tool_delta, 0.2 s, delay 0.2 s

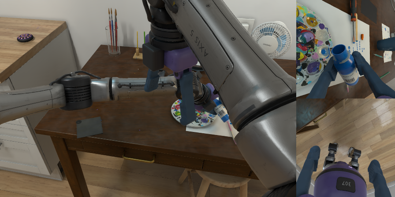R 33 285 352, 0 100 0, 55 0 -83, 100. L 238 556 645, 64 69 34, 71 -70 10, 29. Camera 628, -1 62 78, 100 2 0

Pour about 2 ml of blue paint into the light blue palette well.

R500500500 L492503514496491490494
